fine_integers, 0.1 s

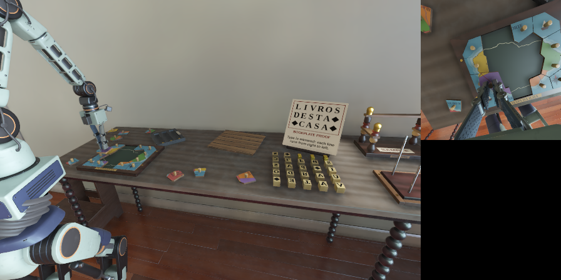R 389 -114 83, 1 0 -100, -39 -92 -1, 11. Base. Camera -556 -602 488, 91 -5 -42, -9 -99 -7
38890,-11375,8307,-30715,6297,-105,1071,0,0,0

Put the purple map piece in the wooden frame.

37155,-12582,6970,-30643,6977,13,674,-4,21,0
